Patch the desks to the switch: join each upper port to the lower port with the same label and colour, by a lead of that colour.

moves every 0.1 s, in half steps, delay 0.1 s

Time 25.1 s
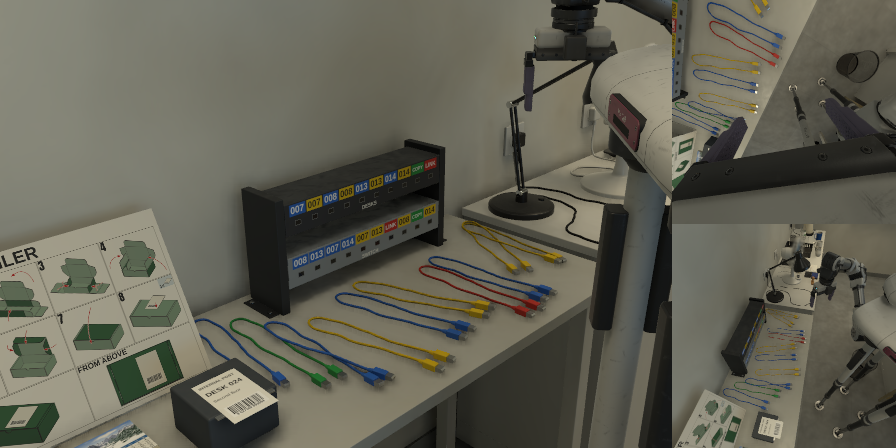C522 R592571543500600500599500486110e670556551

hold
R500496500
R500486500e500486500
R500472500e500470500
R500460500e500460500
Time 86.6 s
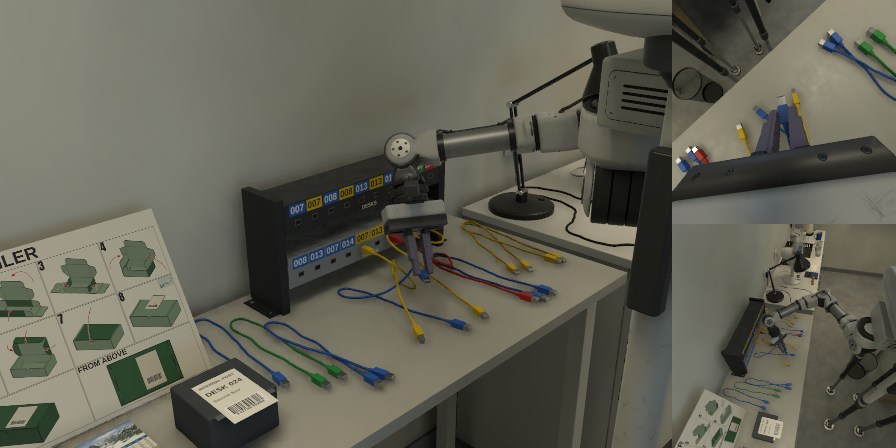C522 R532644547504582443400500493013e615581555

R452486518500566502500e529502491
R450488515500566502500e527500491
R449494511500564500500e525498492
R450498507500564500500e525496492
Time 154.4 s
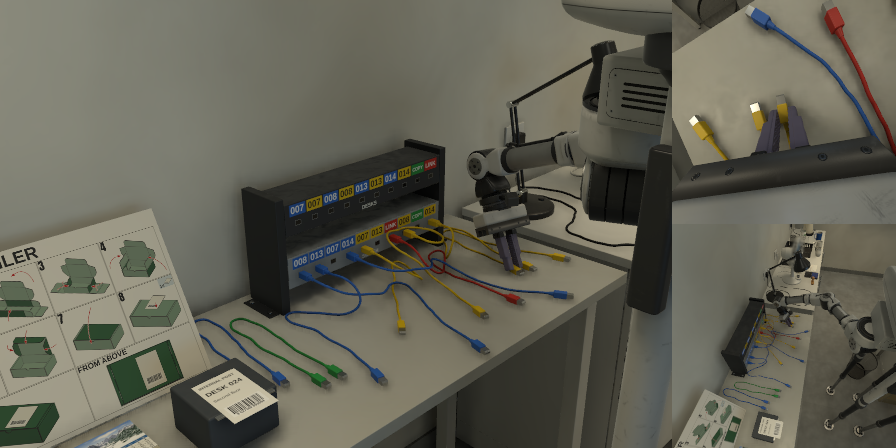C522 R589671599522588457410500456013e621589553

R500490500
R498474500500502500500e504484501
R495452505500512500500e503474504
R488432512500528500500e502470502
R481424520500544500500e498472502
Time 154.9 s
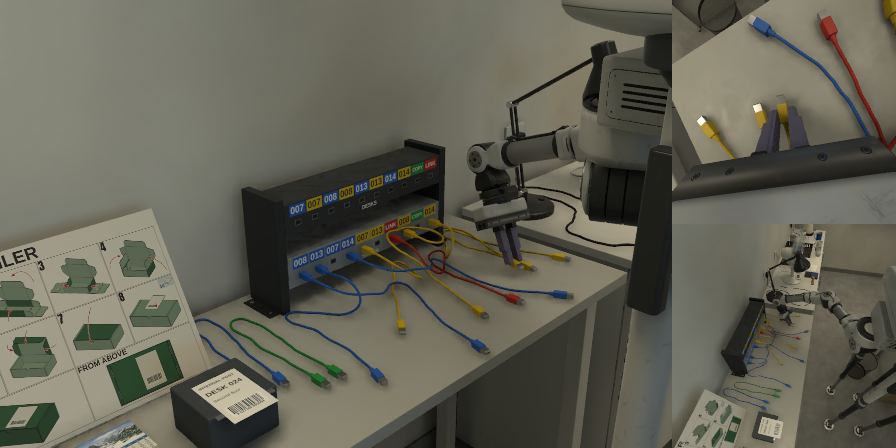C522 R588664600519588456408500461013e622584553

R475428523498554500500e492476503
R472438525498558502500e491482506
R470450526500560502500
R468460526500562500500
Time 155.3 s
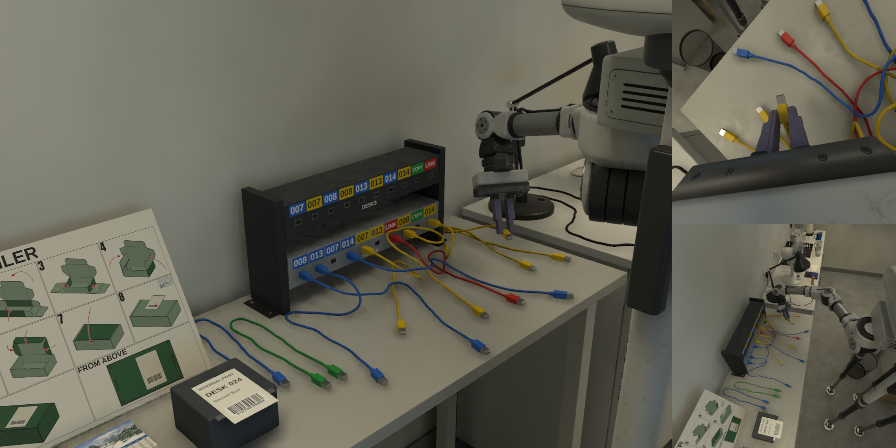C522 R583649605499587451400500501013e621580554

R464468525500564500500
R459476519500564500500e515494495
R455482512500562500500e523490492
R450488505500562500500e532494488
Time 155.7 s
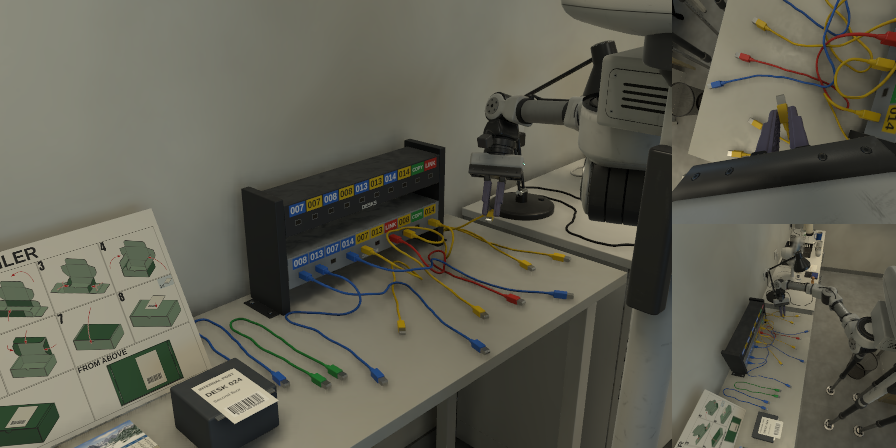C522 R575643609478587457412500547013e624579553

R442494496500562500500e543492480
R434500481500562500500
R428498470500560502500
R428502460500558502500
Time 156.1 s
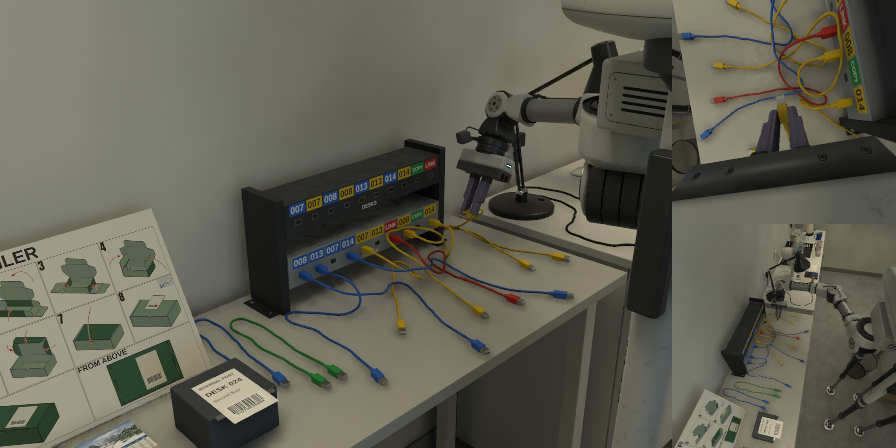C522 R561642607461588471441501581013e633577548

R429508453500556500500e539480477
R433510453500556500500e528468483
R440512456500558500500e518460487
R448516458500558500500e510458490
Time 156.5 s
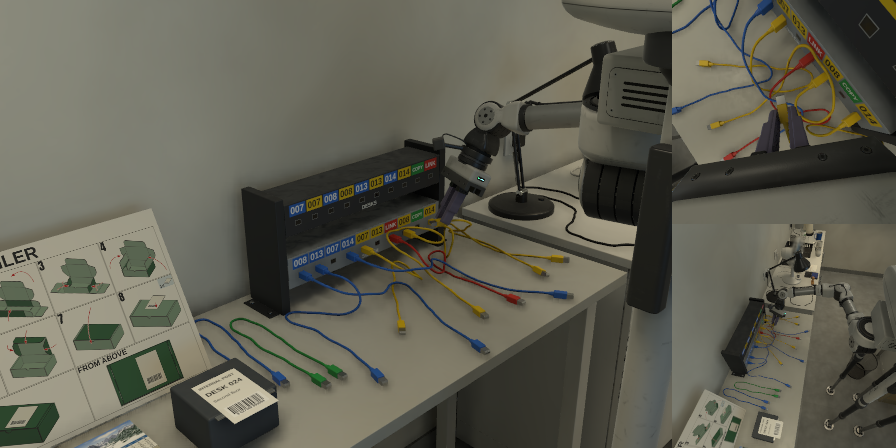C522 R546643597453588490480500598013e640571544

R455516463500558502500e499444494
R462516468500558502500
R469518473500558500500
R472518478500556500500e463452510
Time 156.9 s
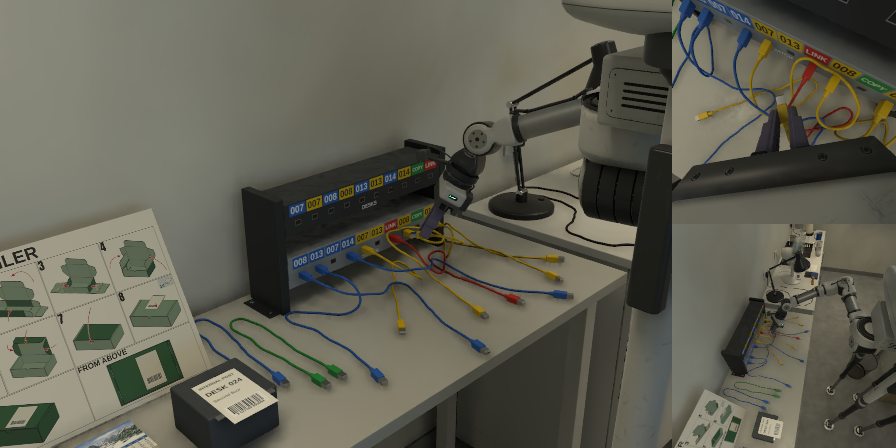C522 R537647590453587511523500597013e636557544

R475520484500556500500e478508514
R474522490498556500500e483540519
R470520503500552502500
R466518514502548502500
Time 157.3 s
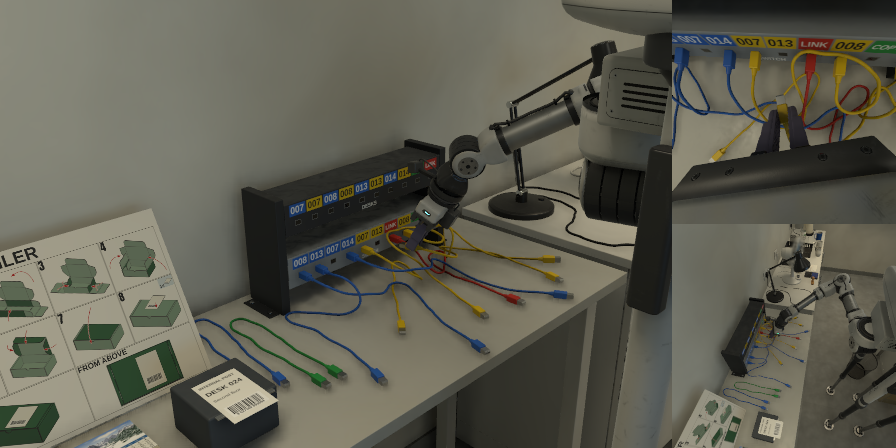C522 R531651587461588528560500580013e631562548

R467512520500534500500
R472506525500518500500
R480502524
R483500519500502500500
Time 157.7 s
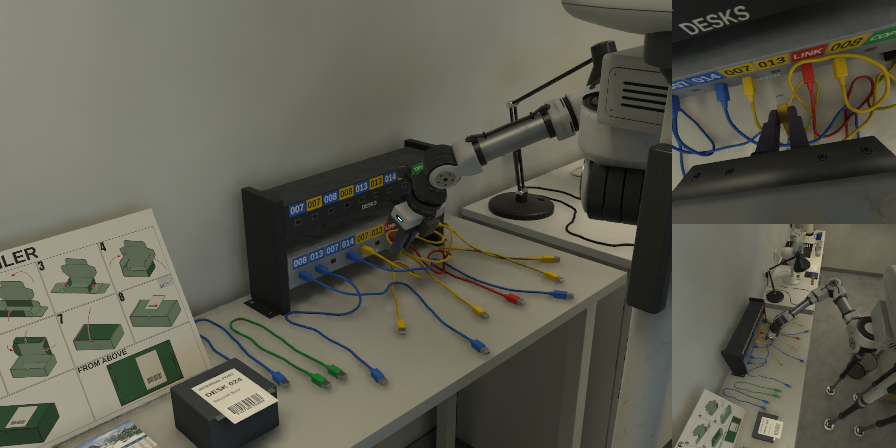C522 R525654591468587536575500566013e624567552

R488500514
R493500509
R496500503
hold
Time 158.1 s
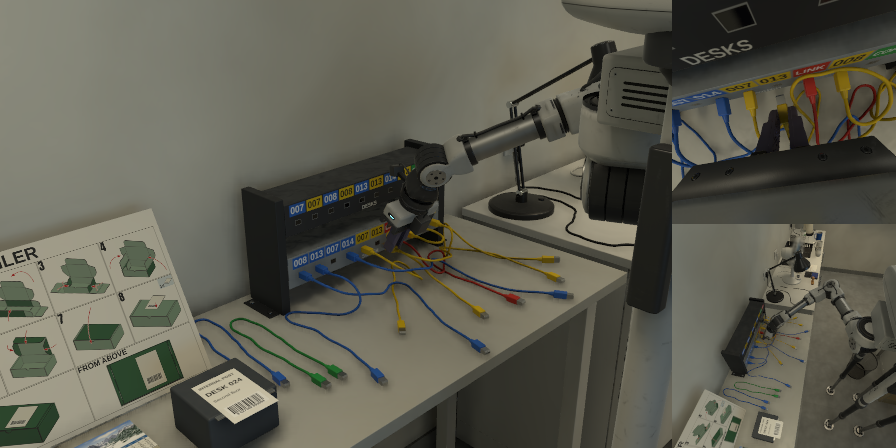C522 R522654594468588536575500566013e622567553

hold
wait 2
R497500505498500500500e494490501
R493500507496502499500e485494505
R493500507e487500504
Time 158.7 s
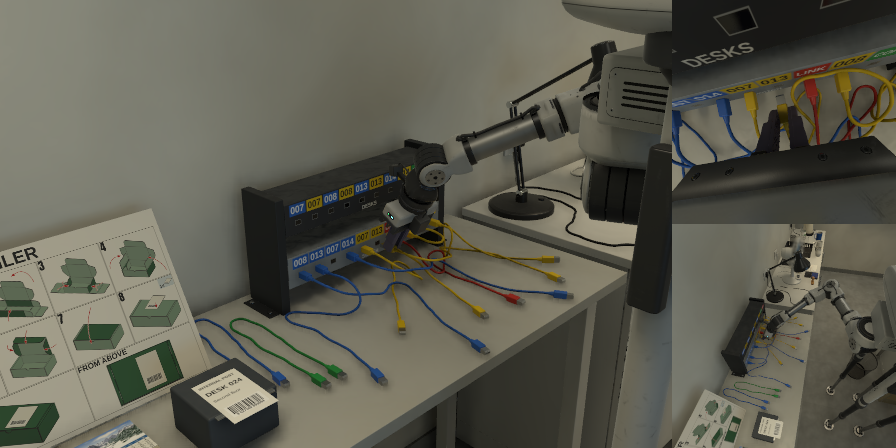C522 R522654594468588536575501566013e620566553

R495500507e490504504
R495500507e496498501
R495500505e496498501
R495500505
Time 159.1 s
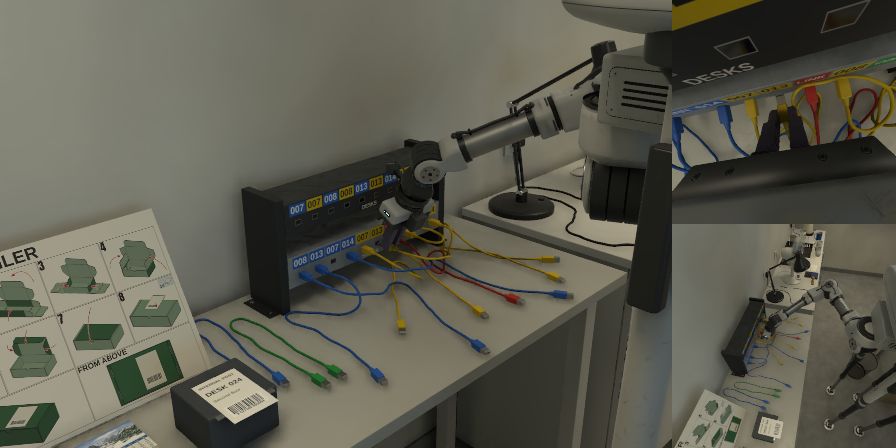C522 R521654596469588535576501565013e619566554

R493498507
R493500507
R493500507
hold
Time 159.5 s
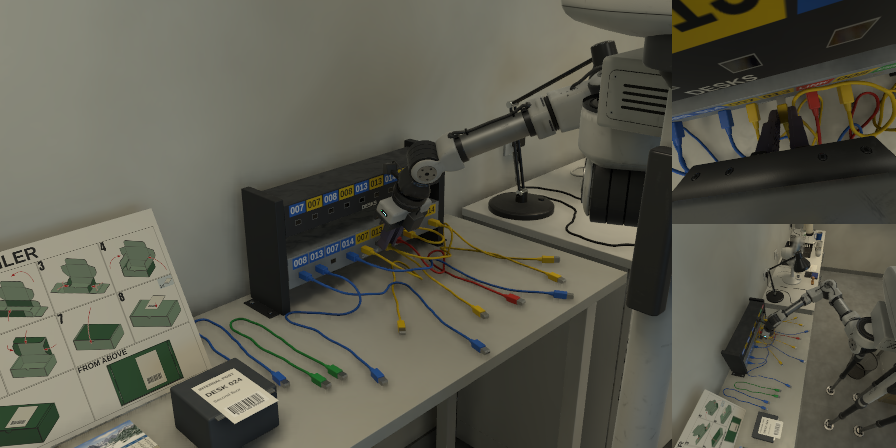C522 R520654597469589535576501565013e617567554

R497500505
hold
hold
hold
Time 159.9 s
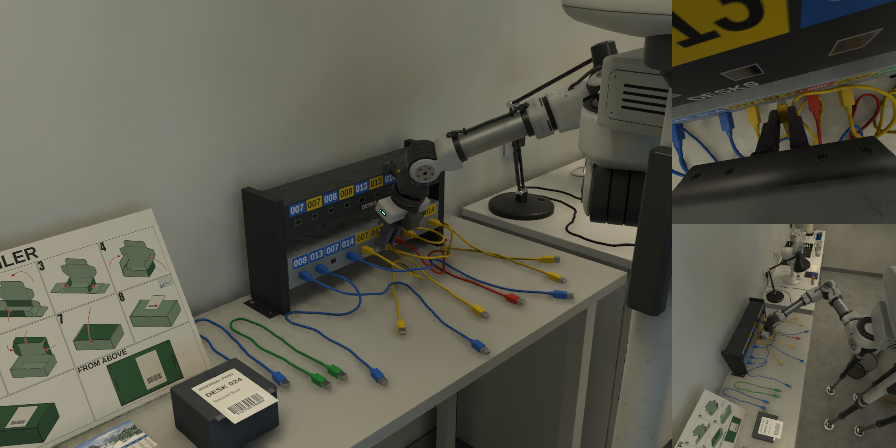C522 R519654597469589535576501565013e617567554

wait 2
R493500509
R487500517
R483500519
R483500519
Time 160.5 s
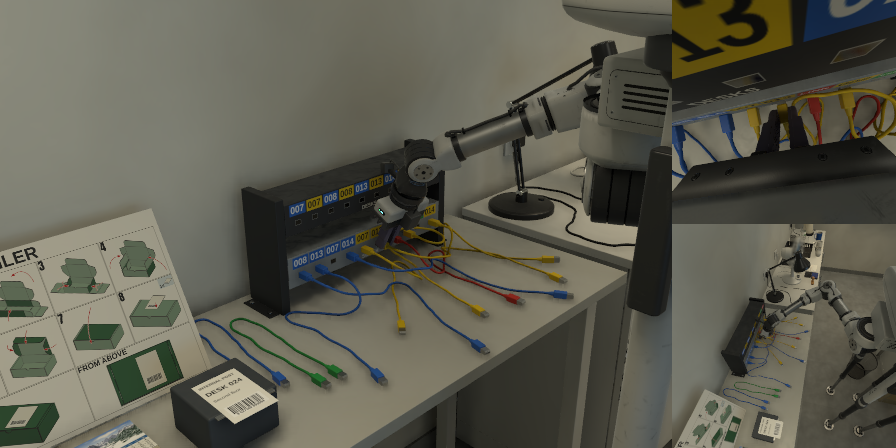C522 R518654599470589534576501565013e615568555

R485500517
hold
hold
hold
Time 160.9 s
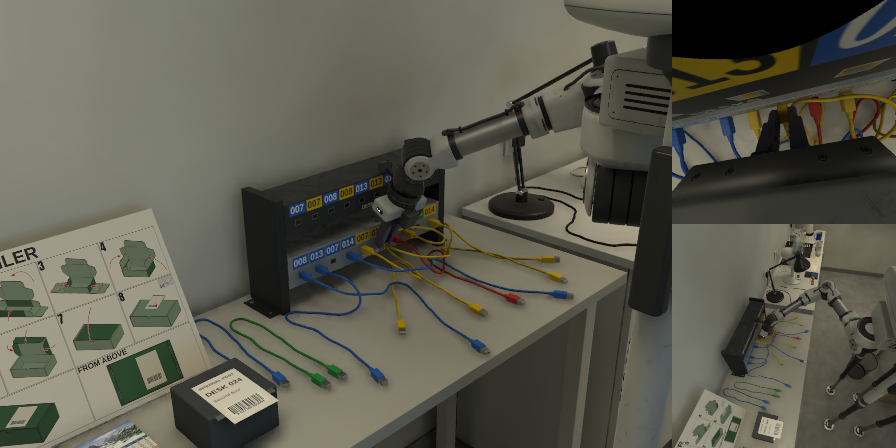C522 R518654599470590533576501566013e615568555

R492500512
R497500505
R500500500
R502498500
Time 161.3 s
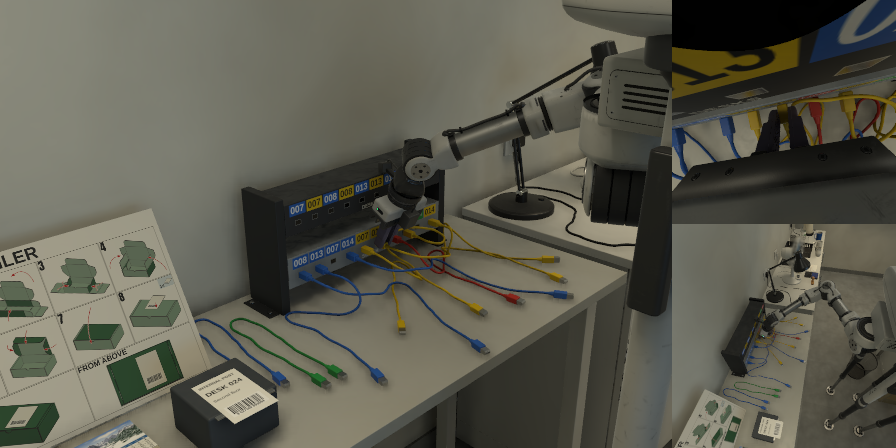C522 R518654599470589534576501565013e616568555

hold
R500498498
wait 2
R502498498500500500511
hold
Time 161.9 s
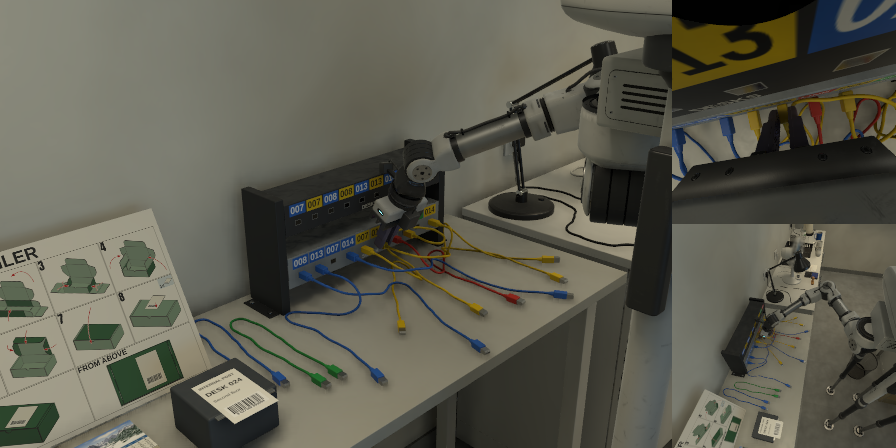C522 R518654599469588535576501565013e616568555

hold
hold
hold
hold
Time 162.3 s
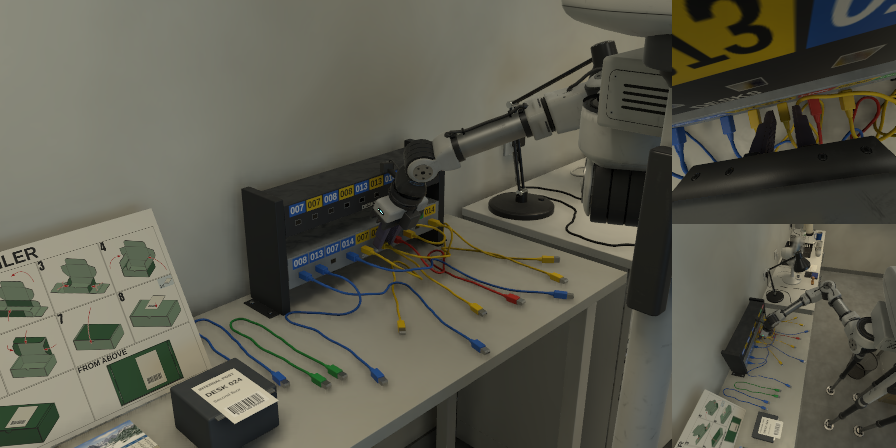C522 R518654598469588535576501565024e617568555

R504494497e506486497
R510480490
R520464472500498502500
R531452446501494504500
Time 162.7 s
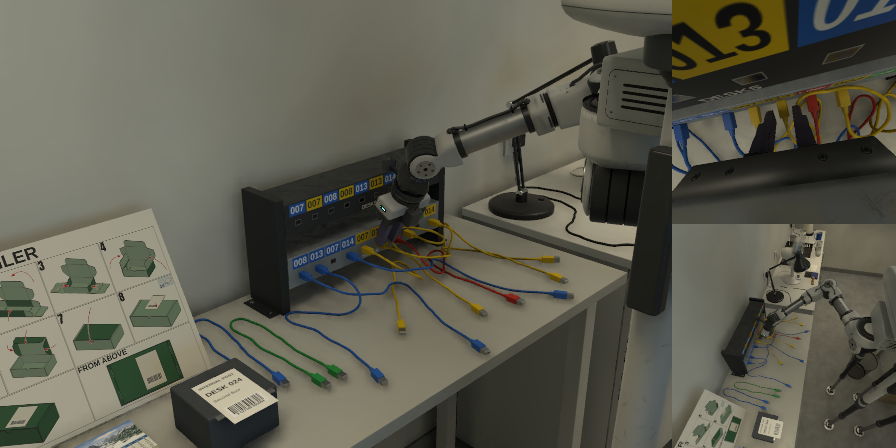C522 R520650596468588535575501566024e620564553

R533454431506486511500e575468465
R522466425514474524500
R507478426518464533500
R495484426517458540500
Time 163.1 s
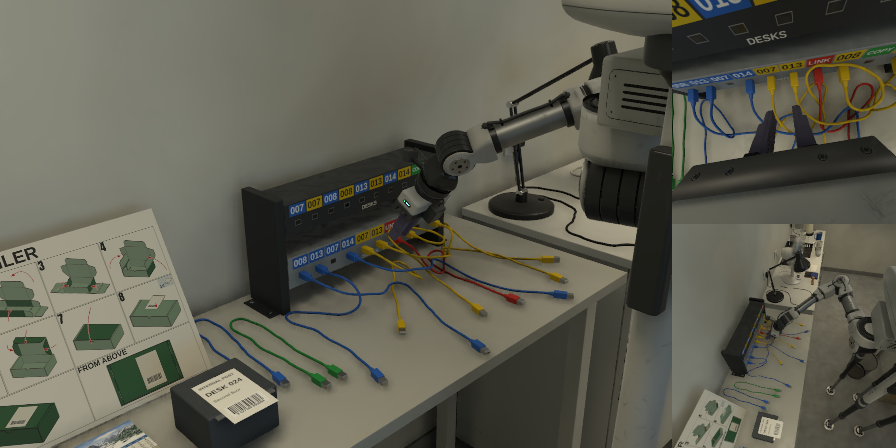C522 R525642580449578535562505578024e638564544

R485488425515456540500
R477492427515454540500
R469496428515452538500
R468498431516448534500
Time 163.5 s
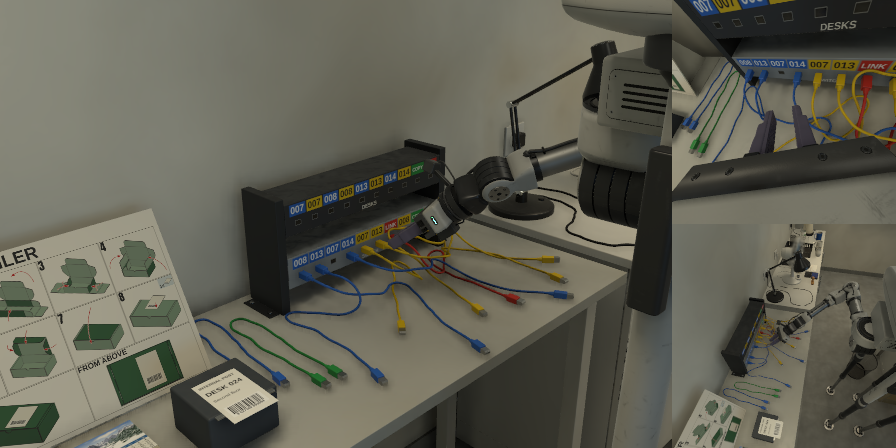C522 R519639562416552517525508596024e650574536

R466500433517446529500
R467500437517444528500
R467500441518442521500e431456545
R468500445521442517500e426464543
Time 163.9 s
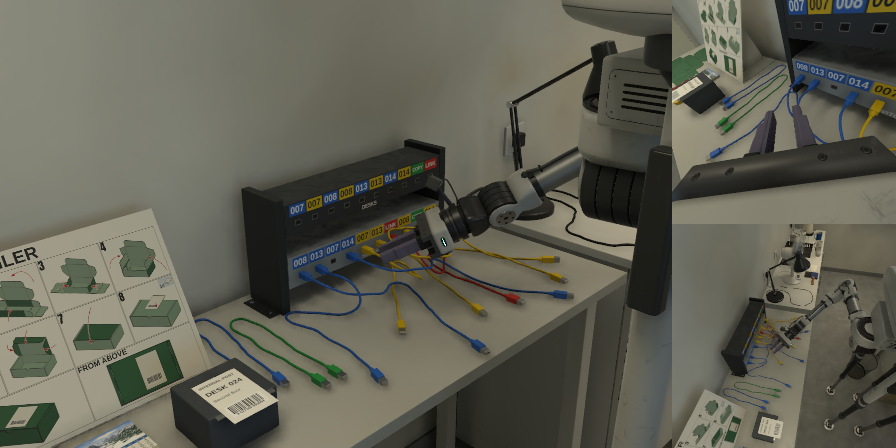C522 R513639551407537490488497599024e640566543

R470502444522442512500e414466543
R471502448524440510500
R473502452525440506500
R476504455525442502500e411472526
